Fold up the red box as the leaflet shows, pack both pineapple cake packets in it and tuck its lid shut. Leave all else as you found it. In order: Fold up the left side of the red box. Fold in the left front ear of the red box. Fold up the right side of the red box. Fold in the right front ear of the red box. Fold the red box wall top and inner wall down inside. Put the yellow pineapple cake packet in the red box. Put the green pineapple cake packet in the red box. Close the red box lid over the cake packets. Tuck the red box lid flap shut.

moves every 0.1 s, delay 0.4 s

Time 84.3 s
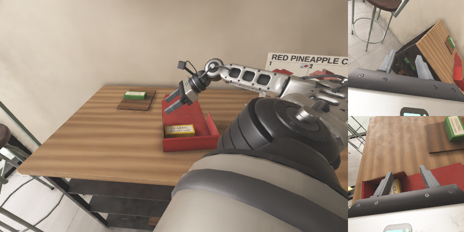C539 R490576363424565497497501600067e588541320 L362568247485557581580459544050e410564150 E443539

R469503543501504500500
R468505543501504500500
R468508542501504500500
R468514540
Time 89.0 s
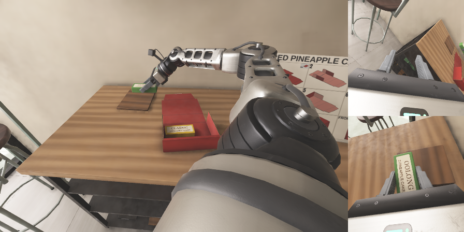C539 R462576397424565502502500600048e558531346 L362568247485557581580459544050e410564150 E443539

R538499468499496500500e530517468
R537502469500496500500
R535506470500497500500
R528508477500498500500
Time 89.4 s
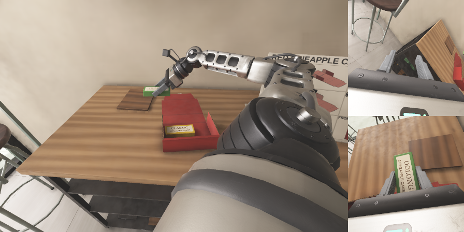C539 R480572382424564498497500600048e576536334 L362568247485557581580459544050e410564150 E443539

R519508485
R509505493
R503502497
hold
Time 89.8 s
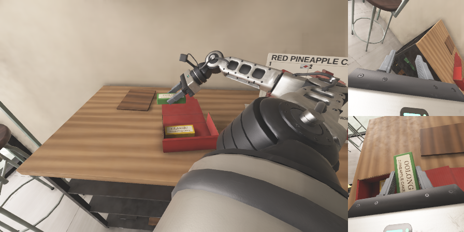C539 R495574368423564494493500600048e588543320 L362568247485557581580459544050e410565150 E443539

hold
R501510501
R500521501
R500532501e498507501
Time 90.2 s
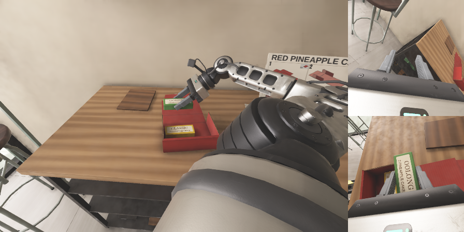C539 R500576364424564494492500600048e591544314 L362568247485557581580459544050e410565150 E443539

R500538501
R501535498500500500500
R501527494
R501516489
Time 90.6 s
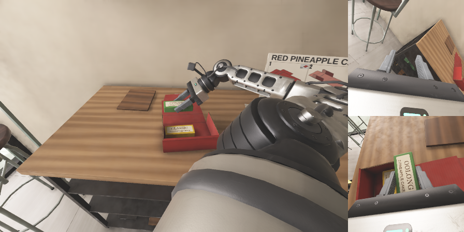C539 R500580364424564493491500600048e591545314 L362568247485557581580459544050e410565150 E443539

R501507485
R502503483
R502504485500500500514
R502504490500500500508e503503492
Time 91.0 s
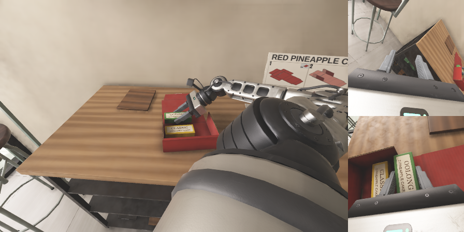C539 R500593363424564493491500600048e591547314 L362568247485557581580459544050e410564150 E443539

R501505494e502503495
Re500502499
R500503499
R500495500
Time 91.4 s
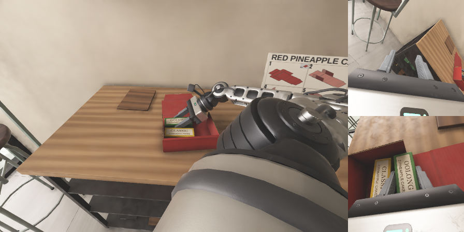C539 R501596358423564493492500600048e593546311 L362568247485557581580459544050e410564150 E443539

R501485500
R501469499e502497496
R502460497
R506457491
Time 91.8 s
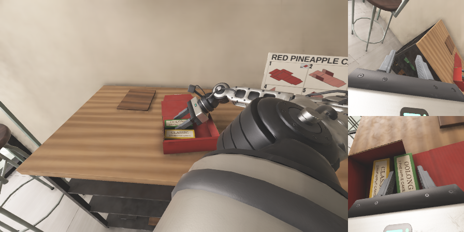C539 R501596356423564493492501600055e593547310 L362568247485557581580459544050e410564150 E443539

R510459485500499500500
R511468483e507500482
R510480485
R506491492
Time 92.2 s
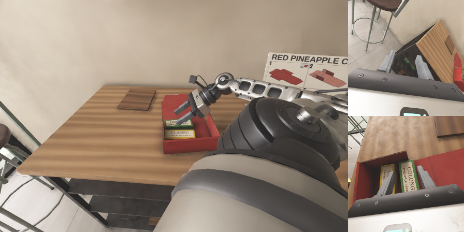C539 R502587355424564493492500600056e595545308 L362568247485557581580459544050e410564150 E443539

hold
hold
hold
hold
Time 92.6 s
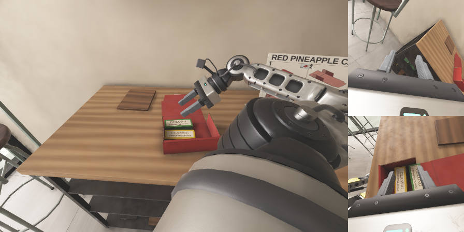C539 R506571349424564493491500600056e598544300 L362568247485557581580459544050e410564150 E443539

hold
R500499499
hold
R500500500
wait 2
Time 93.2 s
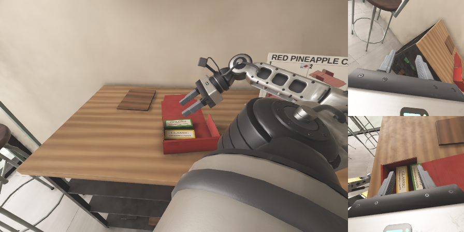C539 R507570348424564493491500600056e598544300 L362568247485557581580459544050e410564150 E443539

R499500500
hold
R499500500 L500500501 B500500498
R499500500 L500500502 B500500497
R499500500 L501500503 B500500496
R498500500500499500500 L501500502500501500500 B500500495
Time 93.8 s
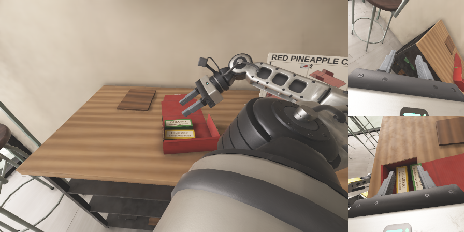C539 R506570348424564493491500600056e598544300 L362568247485557581580459544050e410564150 E443539

R496500500 L501500502 B500500494
R496500500500499500500 L500500502 B500500494
R495500499500499500500 L500500502 B500500493
R494500499500498500500 L500500502 B500500492
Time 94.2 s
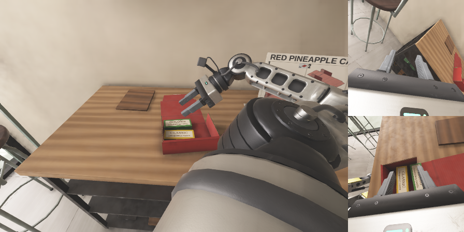C539 R506570348424564493491500600056e598544300 L362568248485557581580459544050e410565150 E443539

R494500500 L500500503500501500500 B500500490
R493500500500499500500 L501500503 B500500490
R492500500500498500500 L501500502 B500500489
R491500499500498500500 L500500501 B500500488
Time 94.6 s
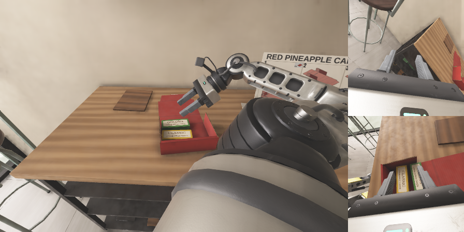C539 R504570348424564492489500599056e597544302 L362568249485557581580459544050e410565151 E443539

R491500500500498500500 L500500502 B500500487
R490500499500498500500 L500500502 B500500486
R489500499500497500500 L500500502500501500500 B500500486
R488500499500497500500 L501500502 B500500485
